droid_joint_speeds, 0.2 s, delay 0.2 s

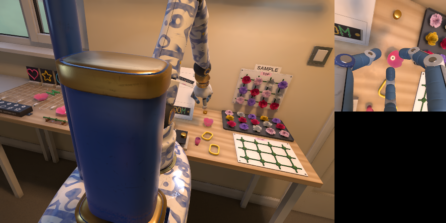R joints 11 20 -7 126 33 5 55, 524 -147 135, 48 -15 -87, -25 -97 3, 36, tips 0 -26 146, 22 13 146, -22 13 146. Torso joints 516. Base. Camera -384 -109 550, 86 14 -48, 21 -97 8

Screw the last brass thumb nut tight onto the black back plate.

[0.20, 0.06, 0.15, -0.06, -0.19, -0.01, -0.31, 0.75, 0.000, 0.000, 0.000, 0.000, 0.000, 0.000, 0.000, 0.000, 0.000, 0.000, 0.000, 0.000, 0.00]
